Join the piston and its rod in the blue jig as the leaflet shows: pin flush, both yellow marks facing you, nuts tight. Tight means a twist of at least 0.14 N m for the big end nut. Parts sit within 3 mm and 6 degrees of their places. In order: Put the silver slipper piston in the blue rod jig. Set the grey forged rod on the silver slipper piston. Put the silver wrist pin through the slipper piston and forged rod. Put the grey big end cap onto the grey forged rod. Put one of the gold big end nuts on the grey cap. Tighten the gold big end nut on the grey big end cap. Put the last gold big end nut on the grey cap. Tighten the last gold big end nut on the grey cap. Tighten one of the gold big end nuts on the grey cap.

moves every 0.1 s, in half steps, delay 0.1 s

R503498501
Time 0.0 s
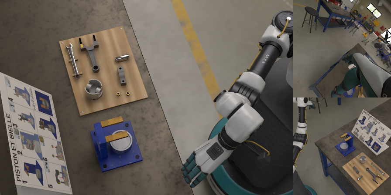C564 R551840353499600500419499441096t515488623i521606624m504606625r487607622l472604602e585853417

B496498504
B487492515
R508494503 B476484528
B467477539
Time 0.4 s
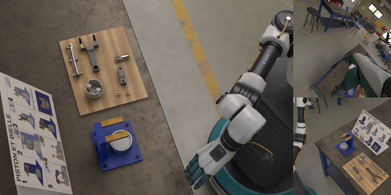C564 R558841353500600501422500438096t515488623i521606624m504606625r487607622l472604602e589853420

B462474545
R499496509 B463475543
B468479537
B477485527
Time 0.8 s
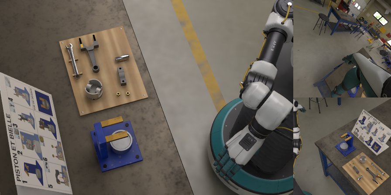C564 R579839361499600500431499428096t515488623i521606624m504606625r487607622l472604602e600853429

B489493513
hold
hold
hold
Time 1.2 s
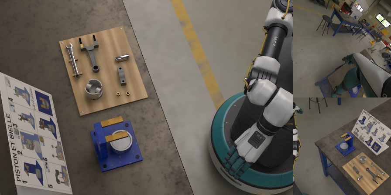C564 R581841359499600500432500427096t515488623i521606624m504606625r487607622l472604602e602853430

hold
hold
hold
hold
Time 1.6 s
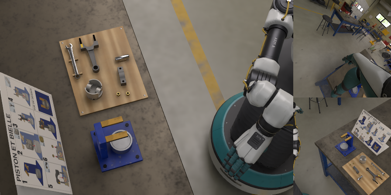C564 R581840361499600500432499427096t515488623i521606624m504606625r487607622l472604602e602853430

hold
hold
Ri501500500r500494501l500499500
Ri502500500m501500500r500467498l502482507
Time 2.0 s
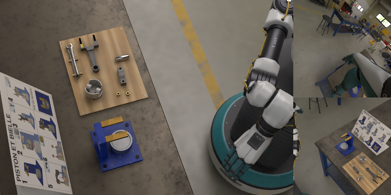C564 R581840360499600500432500427096t515488623i521606624m504606625r487606622l472604602e602853430

Rm502500500r502438474l505451500
Ri502500500m502500500r502444453l507437475
Rr503468451l505455455
Rr502492471l503483458
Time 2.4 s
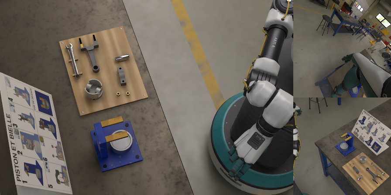C564 R581840361499600500432500427096t515488623i524605624m506606625r490541580l478539582e602853430

Rr500499490l500499479
Rl501500496
R495500504496504500500t500510501i500492501m500489500r500501496l501500497
R481506512486512497500t500511501
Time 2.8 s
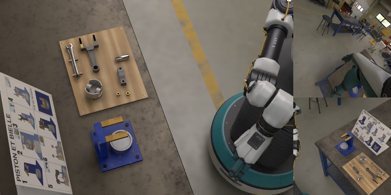C564 R580840361500600498430498428093t515493624i524601625m506601625r490540568l479538561e602854430

R461518520474524493500t500508501i500493501m500495500
R441530530462534492500i500499500m500499500
R430542539454538493500i500498500m500499500
R424548546450542494500t500501500
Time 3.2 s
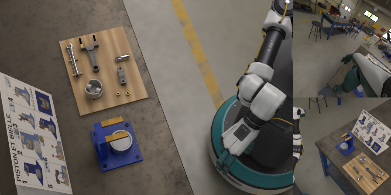C564 R567848367501595468415484450084t515497624i524596626m506597625r490540566l479539559e598871434

R425550550450542499500t500501500
R429552553449542501500
R428554557448542504500
R430550561447540508500
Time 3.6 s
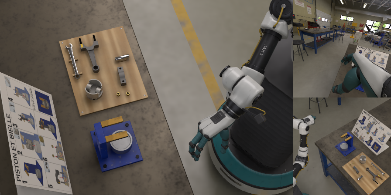C564 R552857375488580441406472482082t515498624i524595625m506596625r490540566l479539559e596896446

R430550567447538513500
R435546569450534516500
R439544572454530519500
R443542573455526522500
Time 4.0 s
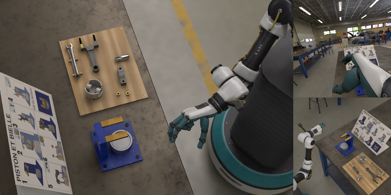C564 R537866390464551422409462518082t515498624i524595625m506596625r490540566l479539559e597917467

R443544573460522525500
R445542572466518527500
R448540569471512529500
R448540569478508531500
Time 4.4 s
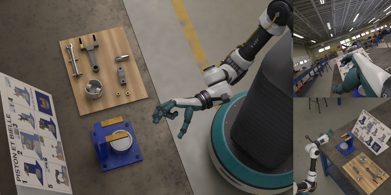C564 R524875405446522418421453539082t515498624i524595625m506596625r490540566l479539559e597927492

R448538564484504530500
R447536562490498530500
R449534560497492529500
R452530556502488527500
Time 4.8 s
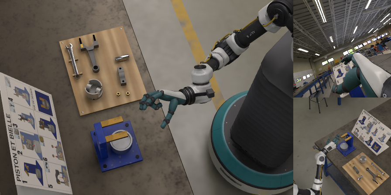C564 R512882418445504417432440542082t515498624i524595625m506596625r490540566l479539559e592926514

R453528554508486525500
R454524551512482523500
R455522548516480519500
R454522547520480513500
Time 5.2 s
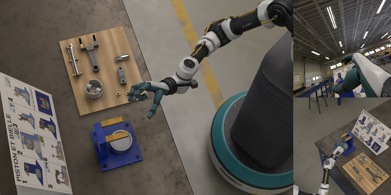C564 R501889430458504410439424525082t515498624i524595625m506596625r490540566l479539559e585918529

R455520544523480508500
R459518542525484503500
R464516538524486501500
R460516540526488496500
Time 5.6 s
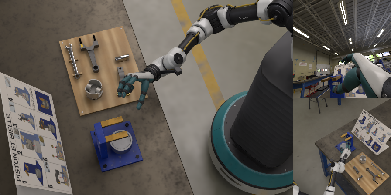C564 R493894438468518407440420506082t515498624i524595625m506596625r490540566l479539559e579910538

R456520541531490492500e477460524
R458516541530494490500e483470516
R462518539529500486500e488482507
R463516537526504483500
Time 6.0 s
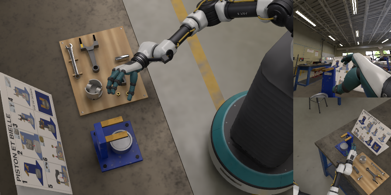C564 R483901448475543413432428484082t515498624i524595625m506596625r490540566l479539559e576904542

R462518539528508478500
R462522539526514474500
R462524539525522471500
R465522536520530470500
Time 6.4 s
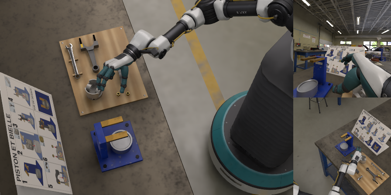C564 R476906455477560424420444480082t515498624i524595625m506596625r490540566l479539559e573901541

R467522531516536470500
R470520527510542470500
R475518523504548473500
R478514520498552475500
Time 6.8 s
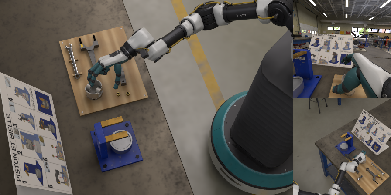C564 R468912462471571436407464502082t515498624i524595625m506596625r490540566l479539559e573905533

R480512515493556477500
R485508510489560478500
R489506509486562482500
R493504505483562485500
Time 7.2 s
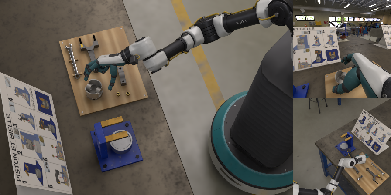C564 R463915466455573448414482549082t515498624i524595625m506596625r490540566l479539559e573911519

R497504503482564488500
R500502500482564492500
R503502497483564496500
R504502494482564499500
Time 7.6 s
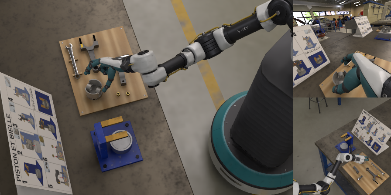C564 R462916468440570461441494580082t515498624i524595625m506596625r490540566l479539559e574912501

R506502493486564502500
R508502493491558504500
R508500493494546507500
R507498495499532507500
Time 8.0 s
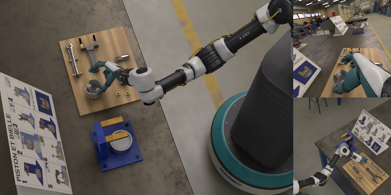C564 R462917467426565485481500598082t515498624i524595625m506596625r490540566l479539559e573907485

R506496498500518504500
R504496499499508503500
hold
hold
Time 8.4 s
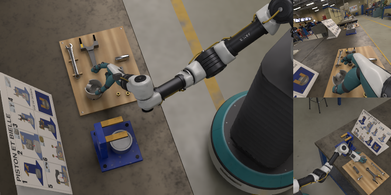C564 R462917467424564489486500599082t515498624i524595625m506596625r490540566l479539559e572905482

R504496499500500500500
hold
hold
R503496501
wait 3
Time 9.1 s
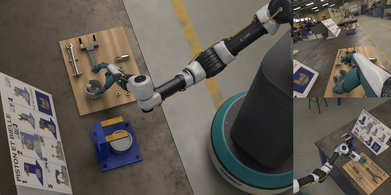C564 R462917467424564490486500599082t515498624i524595625m506596625r490540566l479539559e572905482

hold
R505494502
R505492502
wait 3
R499518498
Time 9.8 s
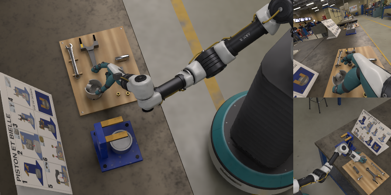C564 R463917467424564490487500599082t515498624i524595625m506596625r490540566l479539559e572905482

R492540497
R492548497
R493540499500500500500
R496532500
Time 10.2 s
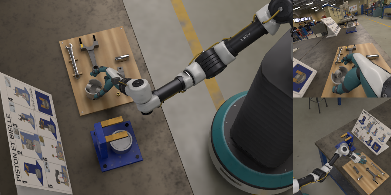C564 R461926467424564490487500599082t515498624i524595625m506596625r490540566l479539559e572904481

R497520499
R502510499
R502504499
hold
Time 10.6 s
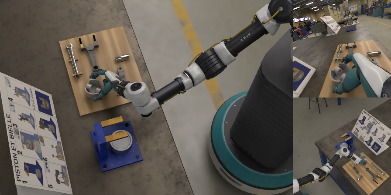C564 R460930467424564490487500599082t515498624i524595625m506596625r490540566l479539559e572904480

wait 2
Rt500505500i500495500m500495500
hold
Rm500495500
Rt500504500i500495500m500495500
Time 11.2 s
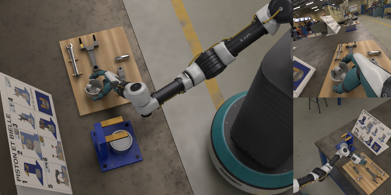C564 R460930466424564490487500599074t515503625i524591625m506592625r490540566l479539559e572903480

Rt500504500m500495500
Rt500504500i500495500m500495500
Rt500504500i500495500m500495500
Rt500504500i500495500m501500500
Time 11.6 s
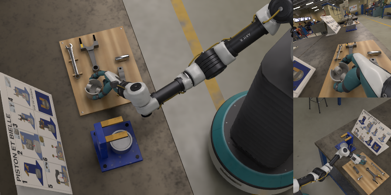C564 R460930467424564490487500599064t515507624i524585625m506586625r490540566l479539559e572903480

Rt500502500i500499500m500499500
Rt500509500i500497500m500496499r500500498l500501499
Rt501516499i499494500m500492499r500500497l500500497
Rt501518499i499492500m500491499
Rt501518499i499490500m500490499r500500497l501500497
Rr500500497
Rl501501498
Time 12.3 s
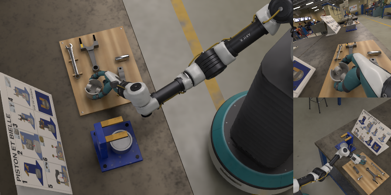C564 R460930467424564490487500599061t515508625i524584626m506585625r490540561l479539555e572903480

Rt501518498i499491499r500500497l500500498
hold
R504486500r500500497l500500498
R504472500
R507452495500498500500
R515436483500492500500r500501498l500501499
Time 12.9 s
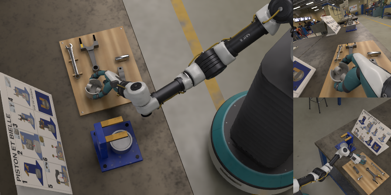C564 R460925466424565489486500599061t514508624i523584625m506585625r490540558l479540552e572904480

R528438463500480500500
R544456437501466502500
R553474423501458502500t502519499r499501499l500501499
R555482417500456500500
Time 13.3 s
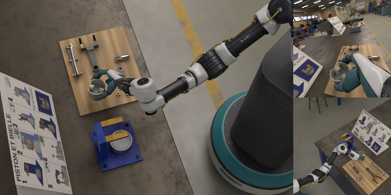C564 R468917454428564474465500594061t514508624i523584625m506585625r490541557l478541551e578910481

R555482413500456500500
R556484415500456500500r500502499l500501500
R554484415498456501500
R552486414498458501500
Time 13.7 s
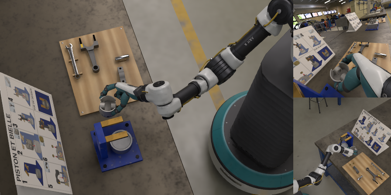C564 R478915437439565455441500581061t514508625i523584625m506585625r490542556l478542551e585916479

R544492417500466500500
R536504423500476500500
R525508434498486501500
R515510451
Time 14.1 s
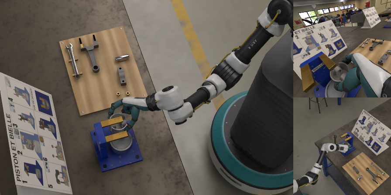C564 R486915420450565442425500566061t515508625i523584625m506585625r490543556l478542551e591916473

R509506468
R506504483t503519498
R504500490
hold
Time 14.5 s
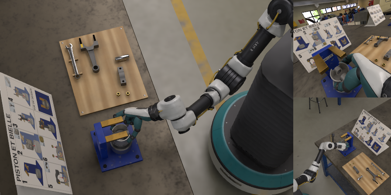C564 R487918413451564441424500565061t515508625i523584625m506585625r490543556l478542551e592915469

R504494499
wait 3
R503494501
hold
hold
R503496501
R503502501503500501500
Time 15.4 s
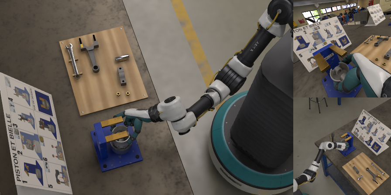C564 R487918413450564441424500565061t516508625i523584625m506585625r490543556l478542551e592915469

R503506501
R502508499
R502506499
R503506501
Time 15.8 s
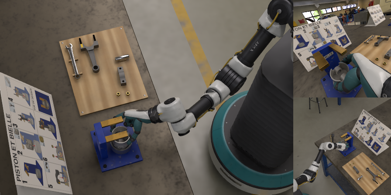C564 R487920413450565442424499565061t516508625i523584625m506585625r490543556l478542551e592915469

R503504501
R503502501t501518499i500491500
hold
hold
